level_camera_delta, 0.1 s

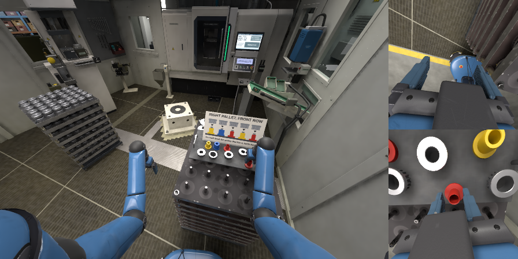R 351 691 468, 2 97 24, 99 0 -11, 40. L -289 733 426, 0 100 0, 100 0 -7, 94. Base. Camera 911, 0 67 74, 100 0 0

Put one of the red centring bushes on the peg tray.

R500509500500500500473 L500500500 B500500500
